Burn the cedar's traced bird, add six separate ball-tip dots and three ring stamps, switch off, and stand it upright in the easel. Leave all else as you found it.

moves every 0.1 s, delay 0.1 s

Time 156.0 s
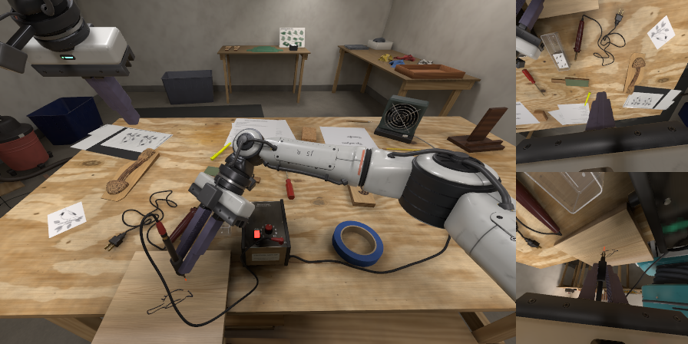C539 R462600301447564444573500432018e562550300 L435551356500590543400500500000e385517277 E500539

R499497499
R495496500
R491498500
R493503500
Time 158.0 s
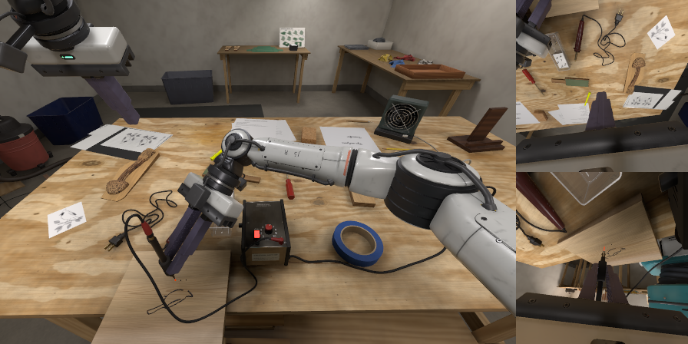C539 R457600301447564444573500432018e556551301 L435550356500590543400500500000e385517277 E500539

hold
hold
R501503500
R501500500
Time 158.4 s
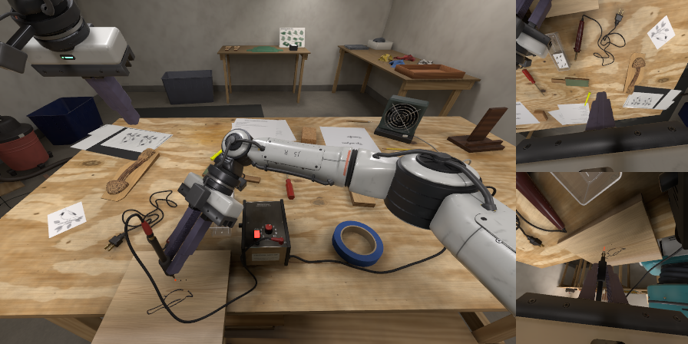C539 R457600300447564444573500432018e557551301 L435551356500590543400500500000e385517277 E500539

R500497500
R495496500
R491497500
R493499500
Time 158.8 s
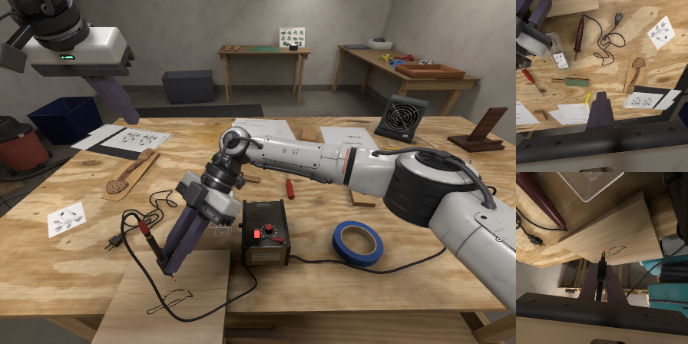C539 R454599300448564444573500432018e555550300 L435551356500590543400500500000e385517277 E500539

hold
R500500500
hold
R500501500
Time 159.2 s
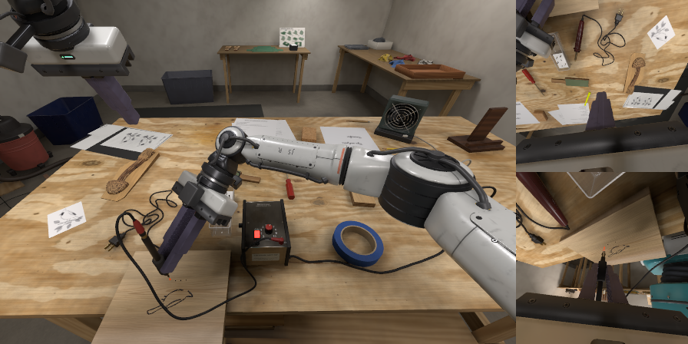C539 R454599300448564444573500432018e554550300 L435551356500590543400500500000e385517277 E500539

R500504500
R500506500
R500505500
hold
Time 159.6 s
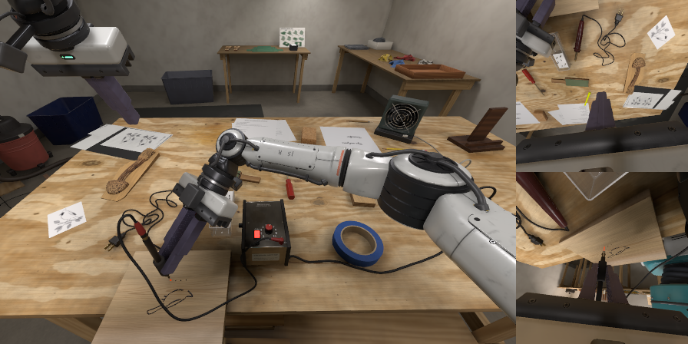C539 R454600301447564444573500432018e554551300 L435550356500590543400500500000e385517277 E500539

R500503500500500499500
hold
hold
hold
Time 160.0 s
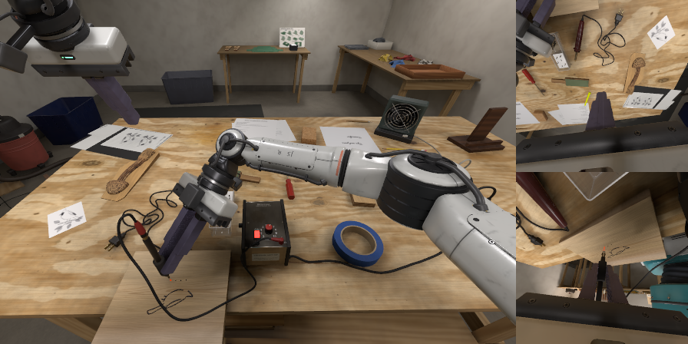C539 R454600301447564443573500432018e554551300 L435551356500590543400500500000e385517277 E500539

R500500500
R500497500
R495496500
R491498500
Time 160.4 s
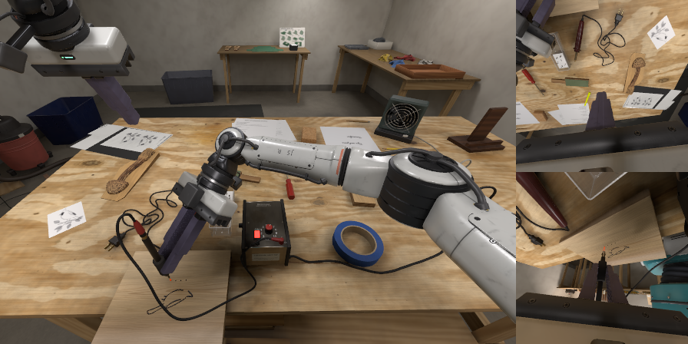C539 R453599300448564444573500432018e553550300 L435551356500590543400500500000e385517277 E500539

R493503500
R498506500
R500505500
hold
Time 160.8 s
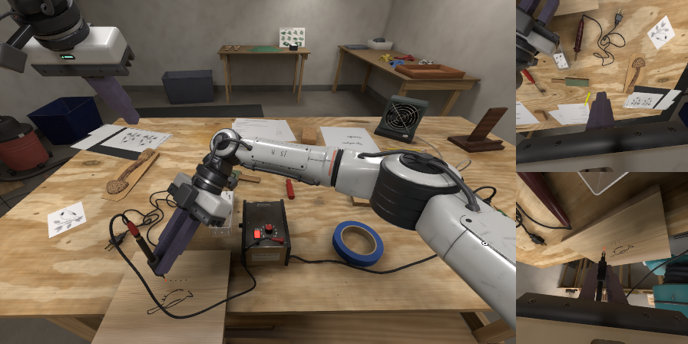C539 R451600301448564443573500432018e551551300 L435550356500590543400500500000e385517277 E500539

hold
hold
hold
R500503500
